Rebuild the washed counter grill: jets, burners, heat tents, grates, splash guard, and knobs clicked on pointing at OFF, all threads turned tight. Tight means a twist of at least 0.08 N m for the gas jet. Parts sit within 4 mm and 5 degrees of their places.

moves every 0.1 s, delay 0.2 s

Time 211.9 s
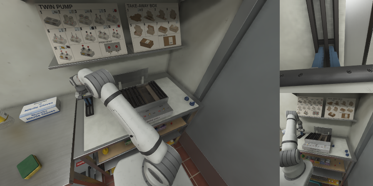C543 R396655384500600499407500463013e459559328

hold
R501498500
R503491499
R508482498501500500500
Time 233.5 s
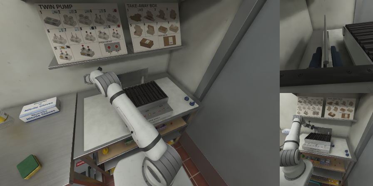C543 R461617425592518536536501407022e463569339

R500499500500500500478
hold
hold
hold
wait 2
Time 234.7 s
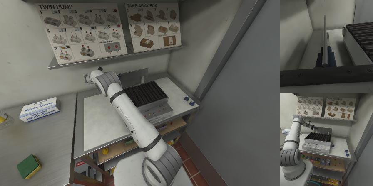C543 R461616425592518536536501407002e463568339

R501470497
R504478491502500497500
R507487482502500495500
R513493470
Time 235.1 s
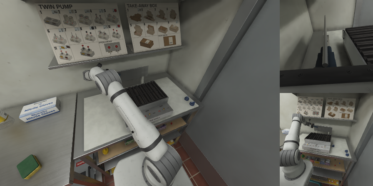C543 R461608424591520536537501407002e465563336

R517495460
R516499461499501498500
R515499462
R513498467499500499500
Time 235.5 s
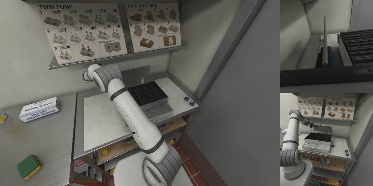C543 R466606413592518536536501407002e468552329

R510499475
R505499487
hold
R500498499500500498500
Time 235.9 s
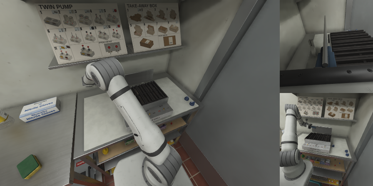C543 R471606401591520536537499407002e471545323

R500498499501500497500
hold
hold
R498499499
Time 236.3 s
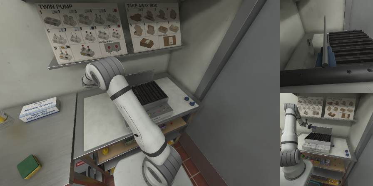C543 R471606400591519536537499407002e471545323

R497500498500500499500
R498502498500500500500
R502502500499500502500
R508502502
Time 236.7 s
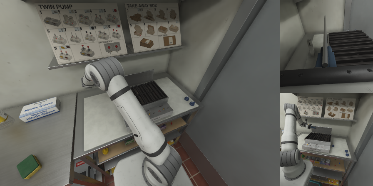C543 R470607400591520536537499407002e471545323

R510503503
R506507502502500496500
R500510500502500495500
R499514498503500495500
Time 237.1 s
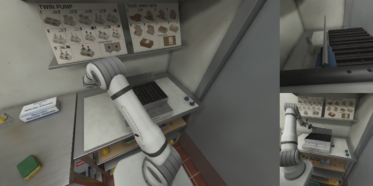C543 R472609401591523535537499407002e472545324

R499517497504500496500
R499517497504500496500
R499516497503500497500
R499514498
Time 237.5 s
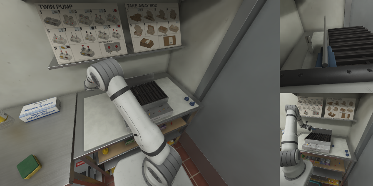C543 R472615400592518536537501407002e469549326

R500512498502500499500
R501507498
hold
hold
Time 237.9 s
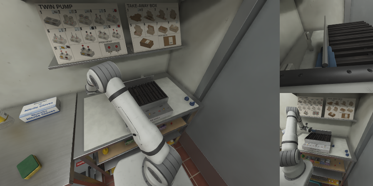C543 R471620399591517537537503407002e467551327

R501503499499500500518
hold
hold
hold
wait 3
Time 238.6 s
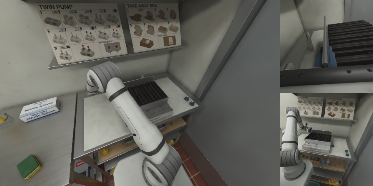C543 R472621399592517536536503407012e467551327

hold
R499498499
R496490497
R492481496
R489474494
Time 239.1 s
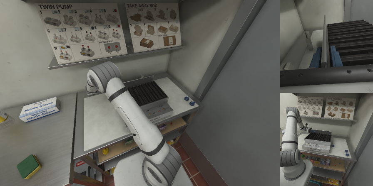C543 R471621399592517536537502407020e467551327

R489473494
R493474494500500501500
R499477494500500502500
R512483495499500505500
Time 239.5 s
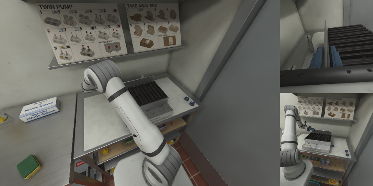C543 R467611397591518536537502407020e468547323

R525489495498501508504
R540495495497501512500
R549500495497501514500
R556505494497501515500
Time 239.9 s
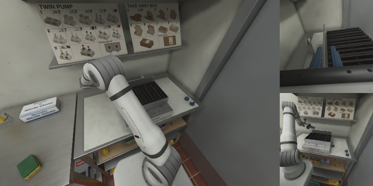C543 R472605395590524536536504407020e474541320

R559508495497502515500
R560509495496502516500
R560510496496502516500
R560511495496502516500
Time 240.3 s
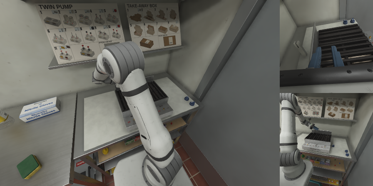C543 R496607392583545532533508406024e494527311

R560512495496502515500
R559512496496502515500
R559512496496502515500
R559512496496502515500
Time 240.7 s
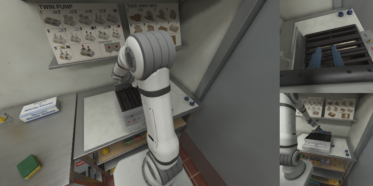C543 R519612390572564528528509405024e509521304

R559513495496502515500
R558514495496503515500
R557515495496503515500
R557517495495503515500
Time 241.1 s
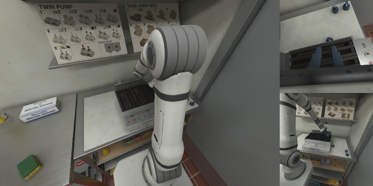C543 R543617387557579522523510403024e519518299

R556519495495503515500
R556520495495503515500
R555521494495503515500
R555521494495503515500
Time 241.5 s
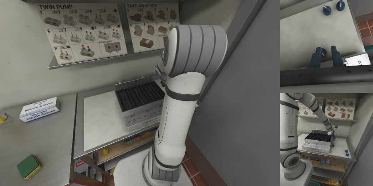C543 R565624385540591515517509402024e528520302

R555521494495503515500
R554521494495503514500
R552520494495503514500
R546518495495503512500
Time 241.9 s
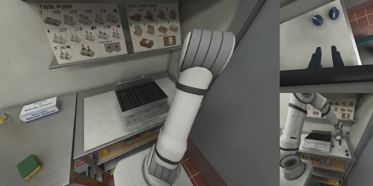C543 R587633382520598508510506401024e542525311

R540516496496503511500
R530512496497502508500
R521508497498501505500
R511503498499500502500
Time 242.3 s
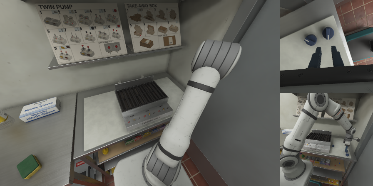C543 R605640380503600502505501400024e556533318

hold
hold
R500500500
hold
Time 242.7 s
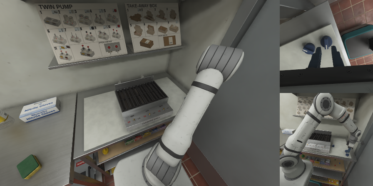C543 R609641380500600500505500400024e559534319

R500504501
R501511501
R501519500
R501522500
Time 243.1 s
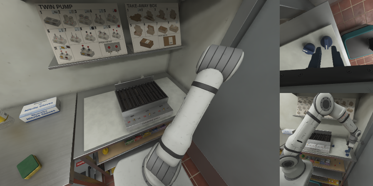C543 R609642380500600500505500400024e559535320

R500521500
R500517500
R500512499500500500476
hold
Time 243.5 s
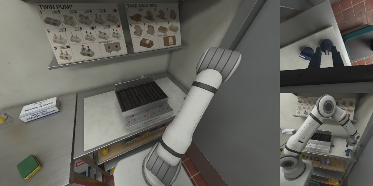C543 R609650380500600500505500400024e562538323

R500501500
hold
hold
hold
